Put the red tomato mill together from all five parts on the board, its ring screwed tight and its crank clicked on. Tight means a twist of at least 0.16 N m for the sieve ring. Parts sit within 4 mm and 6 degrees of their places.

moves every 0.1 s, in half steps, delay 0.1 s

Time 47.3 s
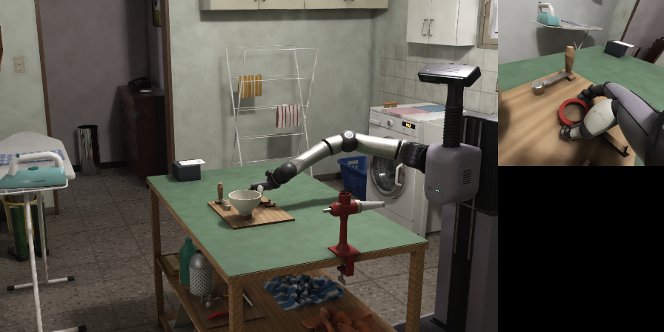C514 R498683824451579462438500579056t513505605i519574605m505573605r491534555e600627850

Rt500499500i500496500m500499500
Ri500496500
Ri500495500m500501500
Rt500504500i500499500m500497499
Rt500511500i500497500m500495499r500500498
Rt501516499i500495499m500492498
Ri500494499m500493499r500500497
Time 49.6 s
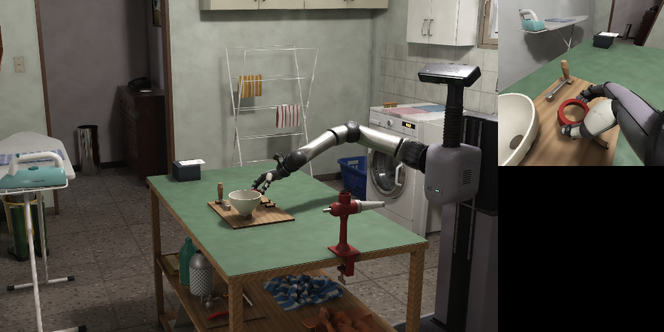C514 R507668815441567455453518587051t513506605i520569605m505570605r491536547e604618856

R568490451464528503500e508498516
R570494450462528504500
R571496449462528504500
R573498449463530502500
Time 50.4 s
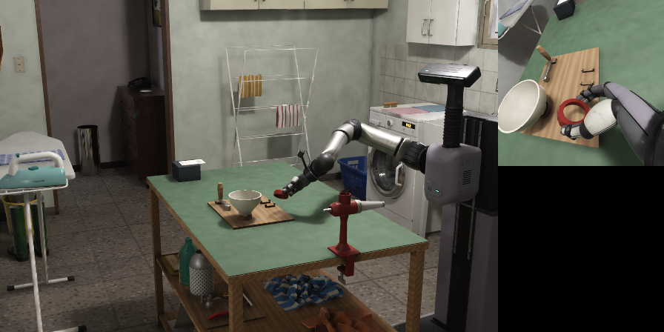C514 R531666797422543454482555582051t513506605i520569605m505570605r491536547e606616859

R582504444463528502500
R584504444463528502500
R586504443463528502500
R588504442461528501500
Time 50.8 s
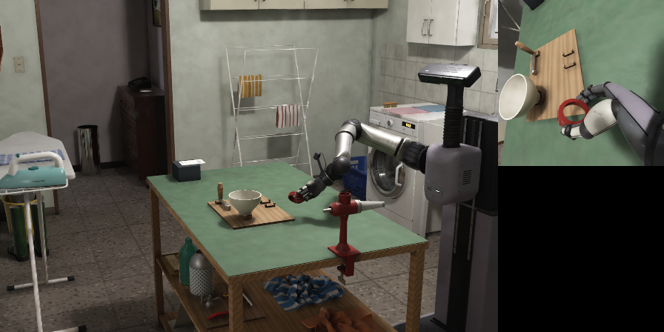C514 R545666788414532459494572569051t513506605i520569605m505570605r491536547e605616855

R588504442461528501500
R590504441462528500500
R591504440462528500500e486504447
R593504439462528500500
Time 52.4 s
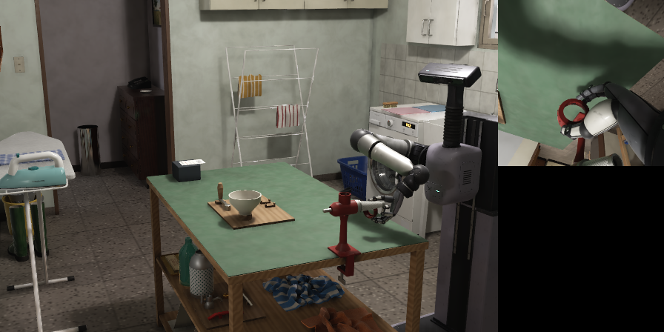C514 R608666745402518504517596479051t513506605i520569605m505570605r491536547e606616806

R564458429466526487500
R545446431469528486500
R523442441475526485500
R504450456483518488500
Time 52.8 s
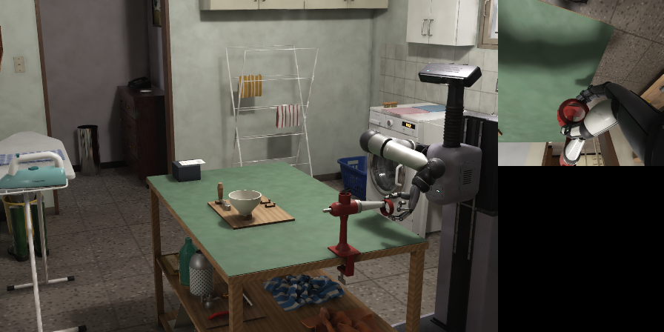C514 R618657732406529517519587455051t513506605i520569605m505570605r491536547e614614793

R495464474490510492500
R495480489
R498490496
hold
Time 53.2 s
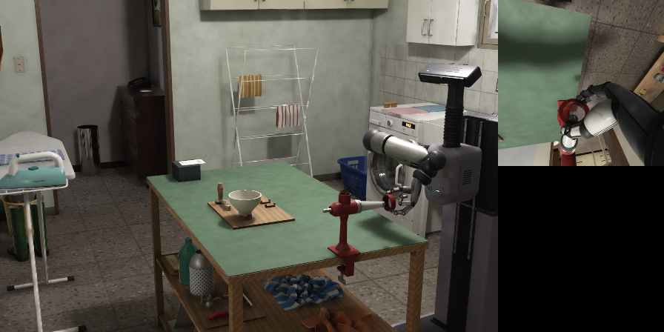C514 R618653729408533520520585451051t513506605i520569605m505569605r491536547e615614792

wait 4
R501500502
hold
hold
hold
R489500496501498502500
R474502492502496504500
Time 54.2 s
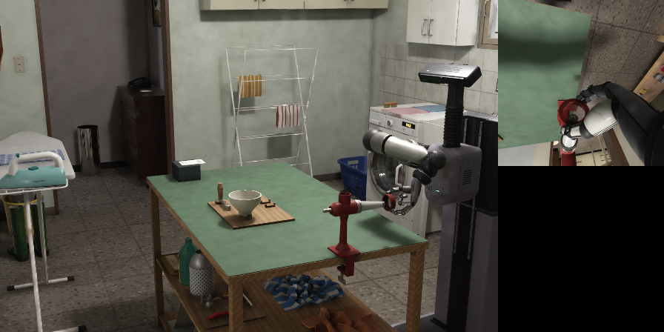C514 R617653729408533520520585451051t513506605i520569605m505569605r491536547e615613793

R458500486
R450498481
R445496477
R443496476
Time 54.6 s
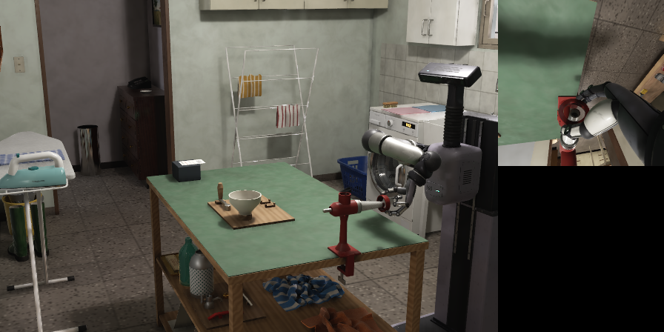C514 R611653727407532519519585451051t513506605i520569605m505569605r491536547e614614793

R441496477
R441496477
R443496478
R449498480
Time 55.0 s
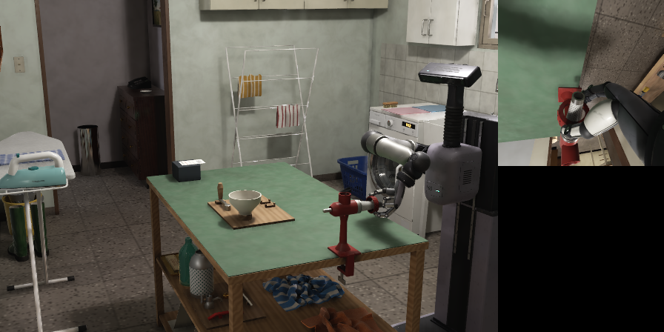C514 R601653723407532519519585452051t513506605i520569605m505569605r491536547e614615793

R462498484
R474498488
R483496492
R486496493
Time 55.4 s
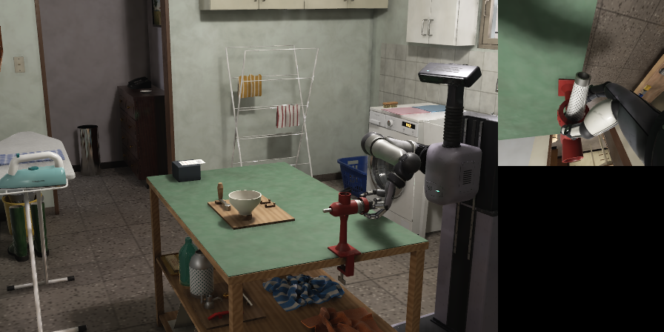C514 R593653720407532519519585452051t513506605i520569605m505569605r491536547e614617792

R486498493
R486498493
hold
R496498500
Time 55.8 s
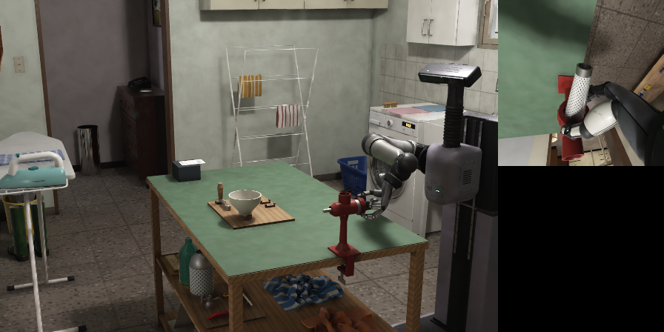C514 R590653718407532519519585452051t513506605i520569605m505569605r491536547e614617792

hold
hold
R499498503487500495500t501523497i499488499m500488498
R499496503473500490500t501528496i499486499m500486497
R500496504465500485500t502529495i499485498m500485497
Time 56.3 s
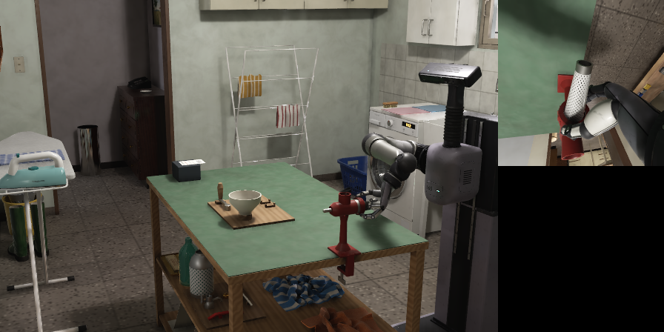C514 R590652718407532518520584450050t512506604i520569605m505569605r491536547e614617792

R498496505462500484500
R497496503462500484500
R497496503462500484500
R498496505462500484500
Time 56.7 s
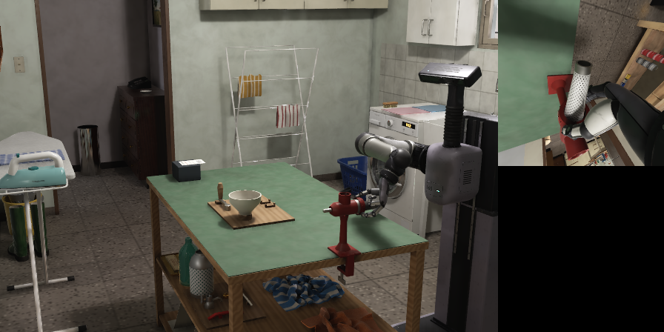C514 R590652718410543510526570434049t511507605i520568605m505569605r491536547e608618800

R498496505462500484500
R498498505462500484500
R498498505465500485500t503522497i499489498m500488497
R497498503473500490500t501507500i499496500m500496500
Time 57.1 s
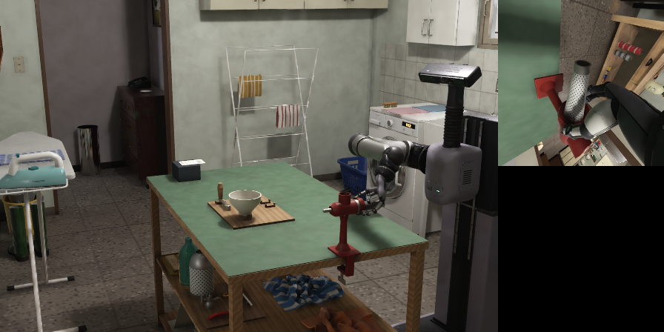C514 R590652718415553497532548418049t511507605i520568605m505570605r491536547e603622810

Rt500499500i500501500m500501500
Rt500498500i500502500m500502500
Rt500497500i500503500m500503500
R500500500t500496500i500503500m500503500
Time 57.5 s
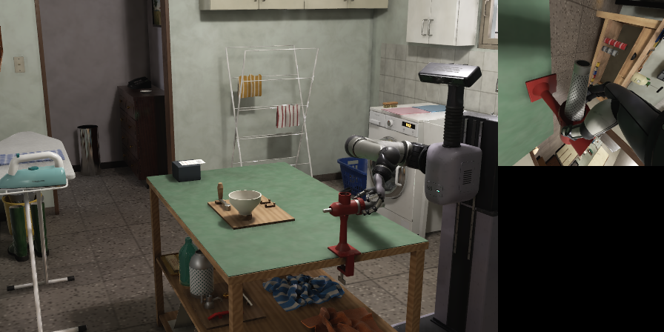C514 R590652718417555493534540415053t511505604i520571605m505572606r491536547e601624812

Rt501491500i500512500m500510500r500499504
Rt501493500i500510500
Ri500506500m500506500r500499505
Rt501499500r500499504
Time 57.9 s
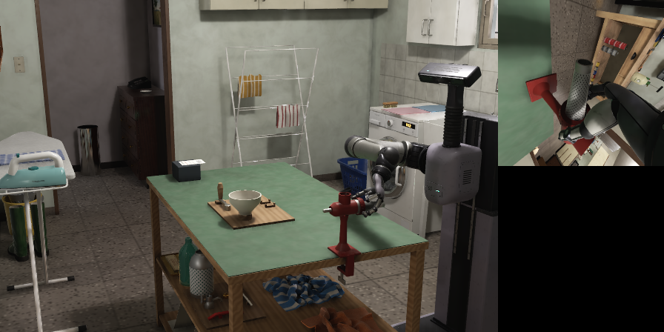C514 R589652719417555493534540415071t512498605i520581606m506580606r491535550e601624812

R501496502502500499500r500499504
R495488509506504495500
R491476513510506493500
R492466510508506494500
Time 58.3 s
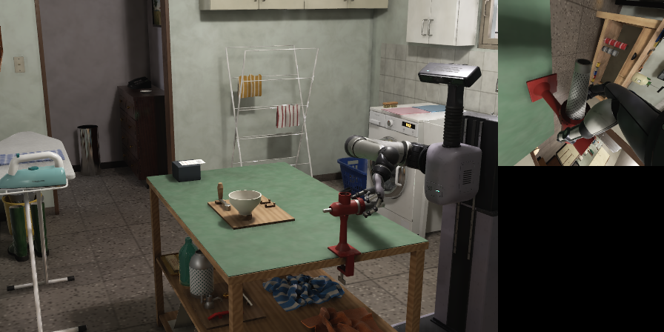C514 R589652719417556494534540415073t512497605i520582606m506582606r491534555e602623812

R497462503
R500456504i499498500
R496456511i498495501m500498500
R492460521i498493501
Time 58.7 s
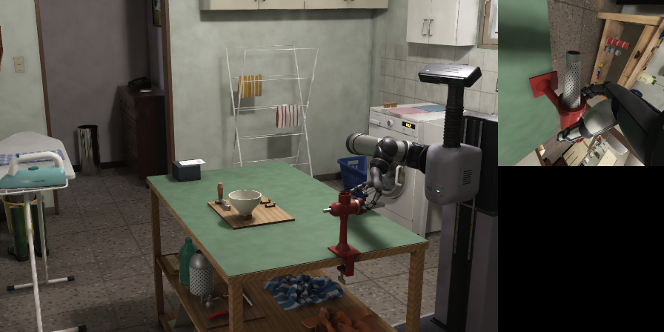C514 R588646720419558498533543416075t513497605i521586604m506583606r491534555e603620811

R487466530i499492501
R484478538i500490502
R483490543i501490502
R481506544i502489502
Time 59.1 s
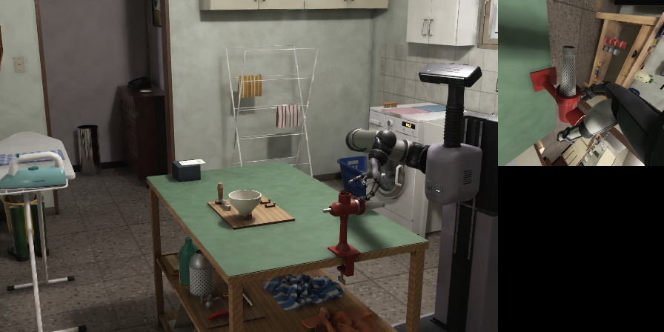C514 R587640724419558497533542415075t513497605i517587604m506582606r491534555e602618815

R479516545i503487503
R477510541i504488502
R482490528i503496501
R504460489i502504500
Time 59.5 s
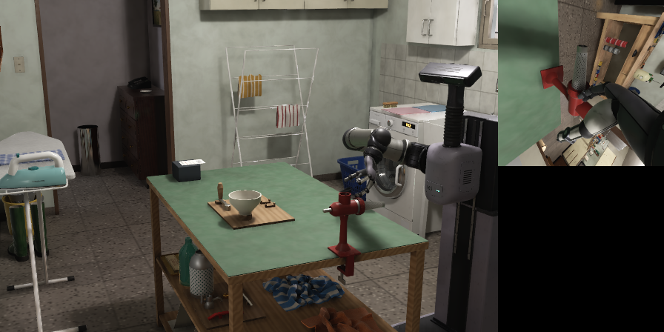C514 R584640731419558497533542415069t513497605i519575606m505581606r491534555e600619822

R525452449i501507499
R539482412e527488410
R543528401i500504499
R530574431
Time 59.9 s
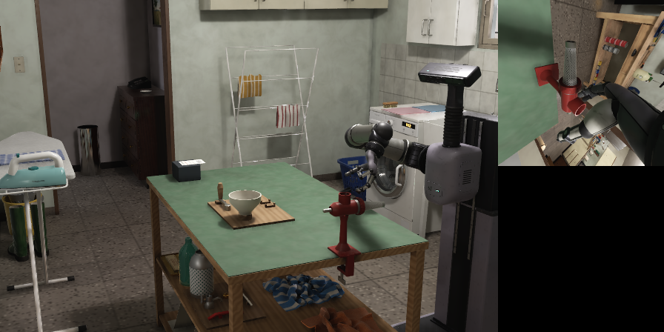C514 R586634726419558498533542416072t513497605i520580606m506581606r491534555e603615815

R513594472
R496574511
R491536528
R493498523
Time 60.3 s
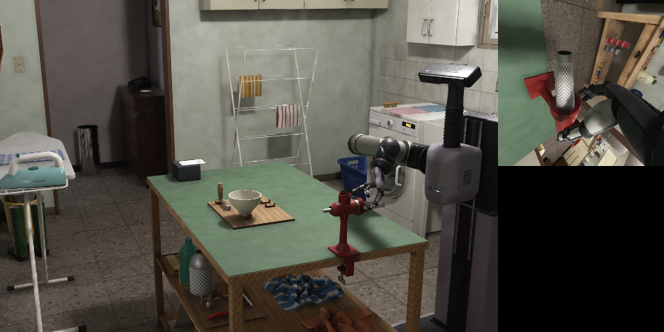C514 R588649718419558498532543416072t513497605i520582605m506581606r491534555e603621810

R500474509
R498462505i500497501
R496456511i499495501
R492458521
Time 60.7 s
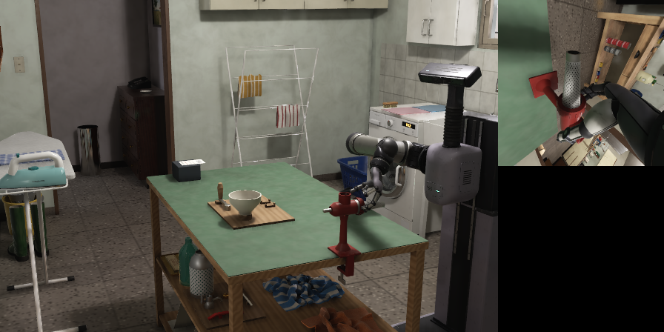C514 R588646720419558498533542416075t513497605i521586604m506582606r491534555e603620811

R488464532i499492502
R485476540i500490502
R481490544i500489502
R479506545i502488503
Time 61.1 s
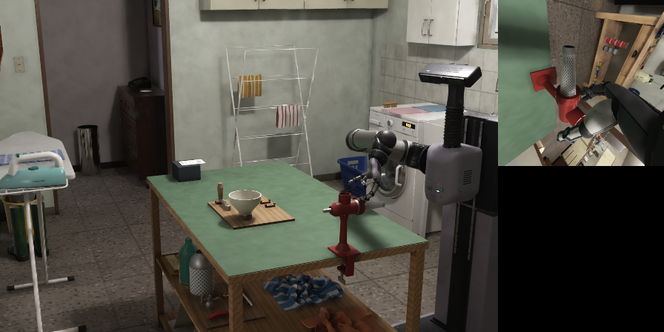C514 R587640724419558497533542415076t513497605i518588604m506582606r491534555e602618815

R478516543i502486503
R477510541i504487503
R479490527
R504460489i502504499
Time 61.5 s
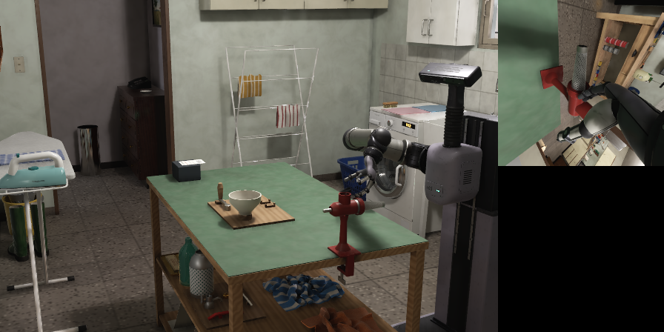C514 R584640731419558497533541415069t513497605i518575607m505581606r491534555e600619822

R525452449i501507499
R539482414i501507499
R541526402
R530572431
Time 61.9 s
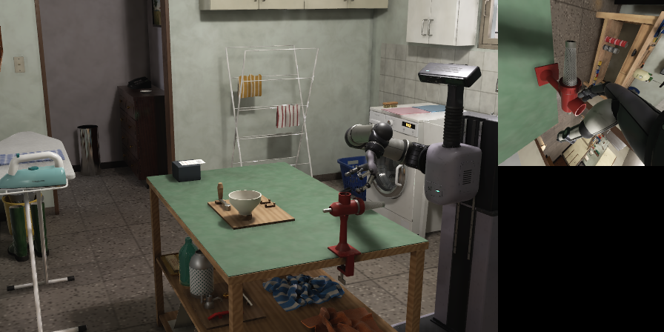C514 R586635726419558498533542416071t513497605i520580606m506581606r491534555e603615815

R514594469
R504576498
R502540504
hold
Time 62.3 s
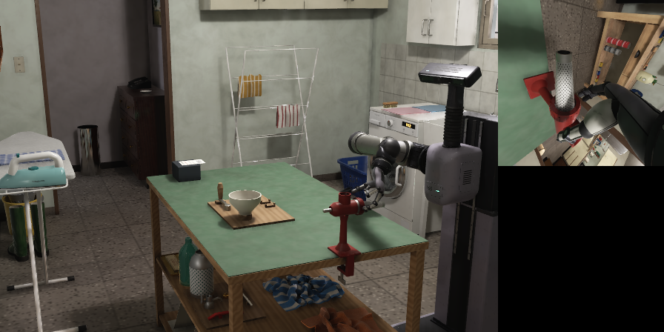C514 R589648717419558498532543416072t513497605i520581606m506581606r491534555e604620808

hold
hold
hold
R493498514
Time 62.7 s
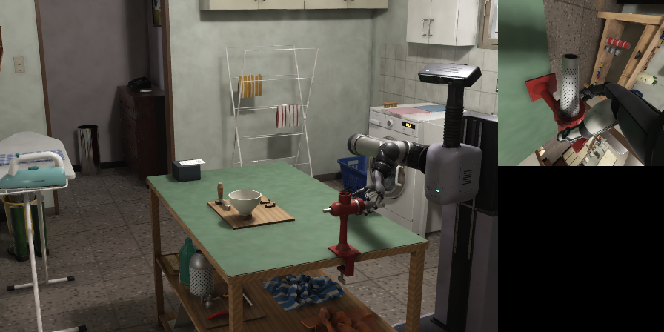C514 R589649717419558498533543416072t513497605i520581606m506581606r491534555e603621809

R489496525
R490484522
R498472510
R499460507e503490501
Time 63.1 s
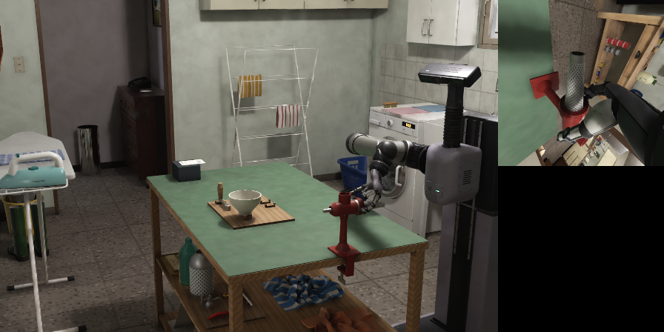C514 R588648720419558498533542416075t513497605i521585605m506583606r491534555e603620811

R499456512
R493458523i499493501
R487466530i499492501
R484478538i500490502
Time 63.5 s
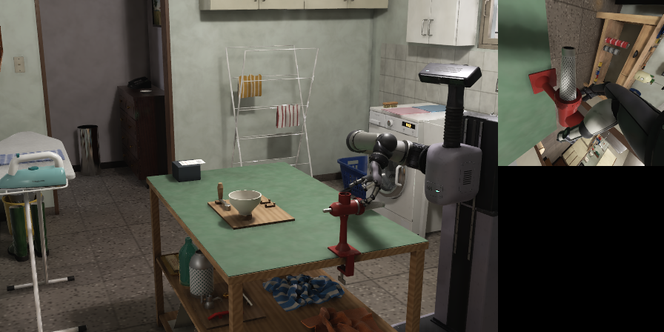C514 R587642722419558497533542416076t513497605i519588604m506582606r491534555e603619812

R483490543i501489502
R479506545i502488502
R479516545i502486503
R477510541i504487502
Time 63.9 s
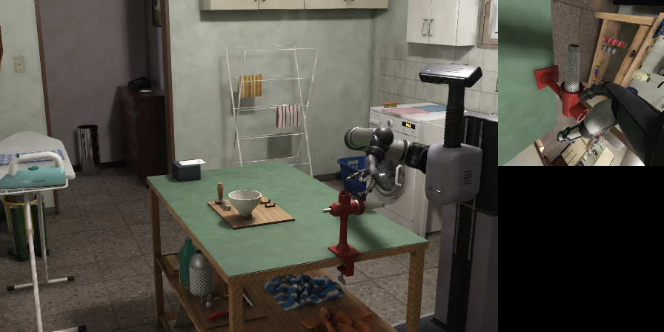C514 R586638728419558496533541415072t513497605i516582604m505581606r491534555e601618819

R481488526i503495501
R504458489i502504500
R525452449i501507500
R539482412i500507499
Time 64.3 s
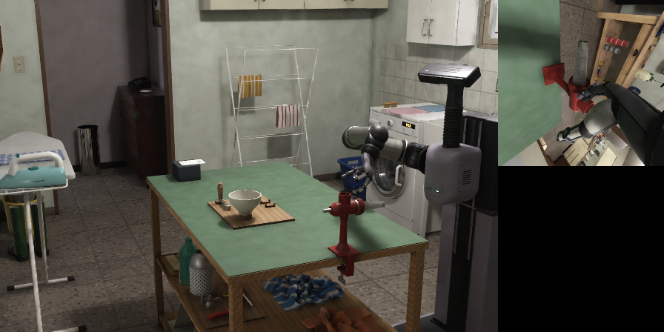C514 R583636731419558498533542415070t513497605i520576606m506581606r491534555e601618823

R543528401
R530572431
R513594472
R498574510
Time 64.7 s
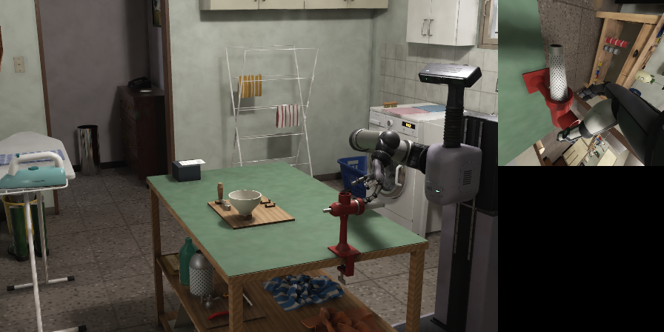C514 R589642717419558498532543416072t513497605i520581605m506581606r491534555e605616808

R491538528
R493498523
R498474510
R498460505
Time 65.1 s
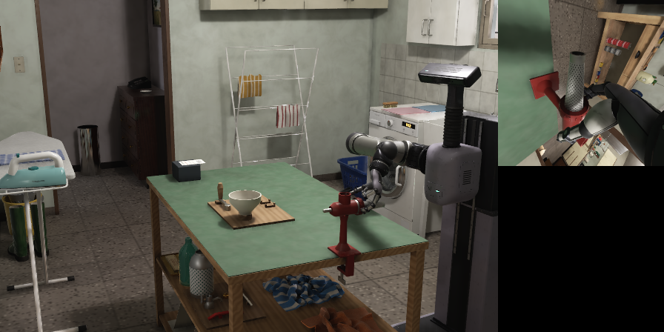C514 R588648720419558498533542416075t513497605i520585605m505583606r491534555e603620811

R496456511i500496501
R492458521i500494502
R488464532i500492502
R485476540i500490502
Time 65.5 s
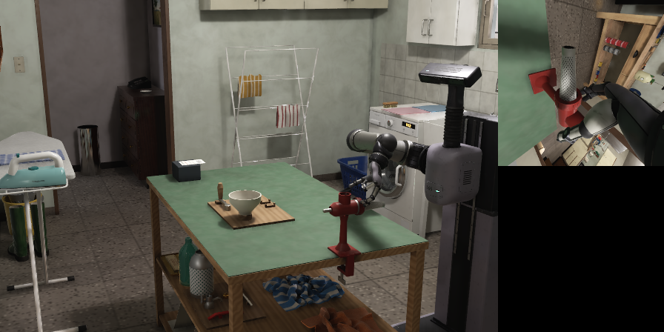C514 R587642721419558497533542416076t513497605i520588604m506582606r491534555e603618812

R482488546i501488502
R479506545i502487503
R479516545i502486503
R477510541i504488502e490512531
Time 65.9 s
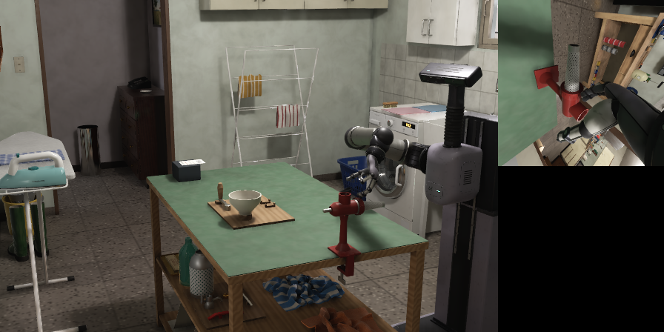C514 R586638728419558496533540415072t513497605i516582605m505581606r491534555e602617819

R481488526i503496501
R504458489i502504500
R525452449i501507499
R539482414
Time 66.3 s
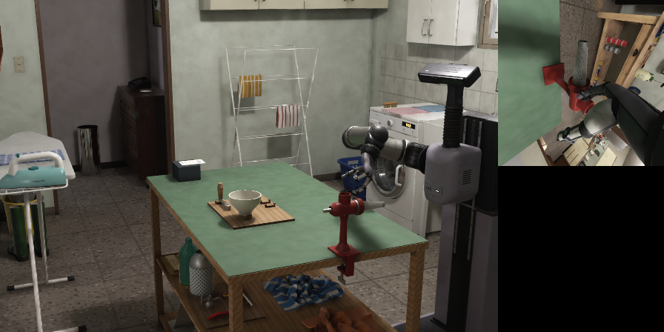C514 R583636731419558498533542415070t513497605i520576607m506581606r491534555e601617823

R543528401i500504499
R529572429
R512594473
R496574511
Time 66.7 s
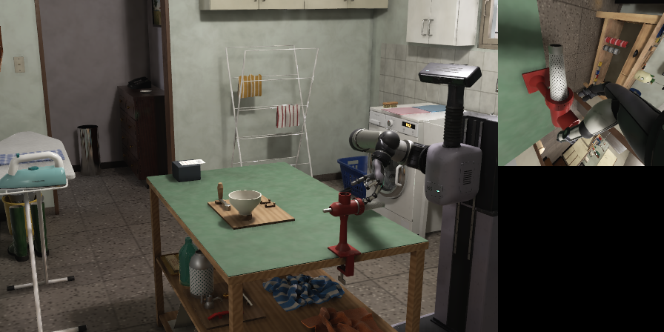C514 R589642717419558498532543416072t513497605i520581606m506581606r491534555e605616808

R489538529
R493498523
R498474510
R499460507
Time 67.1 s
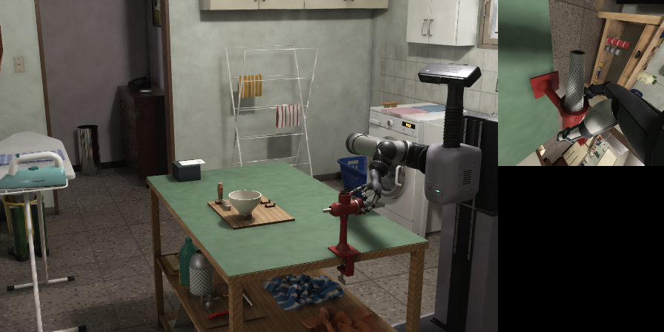C514 R587648720419558498533542416075t513497605i521585605m505583606r491534555e603620812

R497456512i499495501
R492458521i499493501
R488464532i499491502
R485476540i500490502
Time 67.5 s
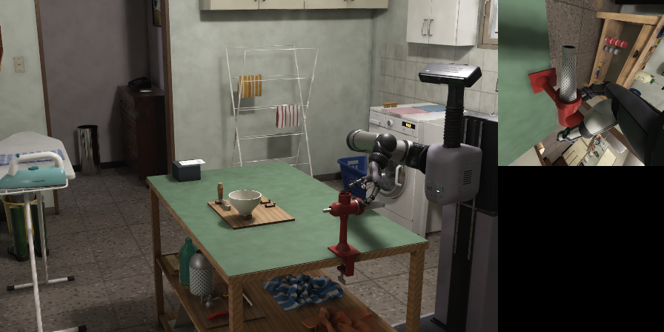C514 R587642721419558497533542416075t513497605i519588604m506582606r491534555e603618813

R481488544i501489502
R479506545i502487503
R478516543i504486503
R477510541i505487502
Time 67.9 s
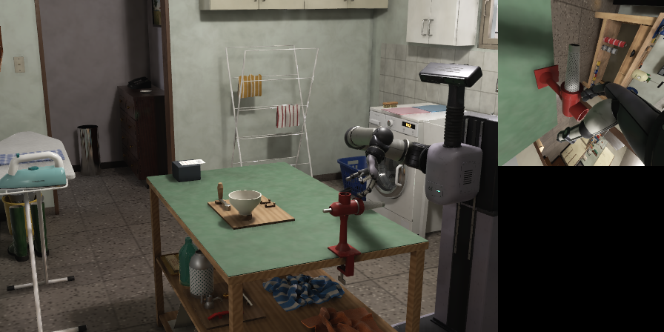C514 R585638728419558496533541415072t513497605i516582605m505581606r491534555e602617819

R482488528
R505458491i501504500
R525450449i500508500
R539484412i499508499
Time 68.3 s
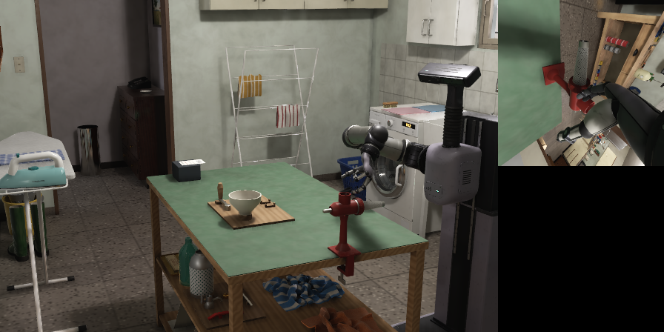C514 R583636731419558498533542415069t513497605i521576606m506581606r491534555e601617823

R543526401
R530574431e509532439
R514594469
R503574497
